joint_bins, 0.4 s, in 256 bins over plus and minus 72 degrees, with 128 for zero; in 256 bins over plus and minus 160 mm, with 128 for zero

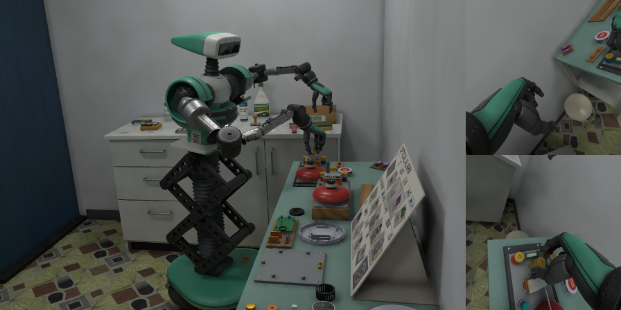R joints 65 23 -63 98 62 -69 1, 487 62 77, 0 -1 -100, 45 89 -1, 22, tips 15 28 124, 24 64 126, 6 67 125, -10 40 66, -21 39 59. L joints 86 100 -70 127 81 -62 26, 433 363 193, 1 0 -100, -100 9 -1, 41, tips 15 -9 125, 15 -85 126, 6 -43 74, -10 -40 66, -21 -39 59. Torso joints 239. Base. Camera 1155 -1819 648, -47 84 -28, 88 47 -7

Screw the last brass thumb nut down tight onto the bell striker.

124 126 125 141 89 116 191 7 129 137 126 127 125 127 128 125 127 128 128 125 129 128 125 128 128 128 128 128 128 128 107 128 128 128 128 128 128 128 128 128 128 128 128 128 128 128 128 128 128 128
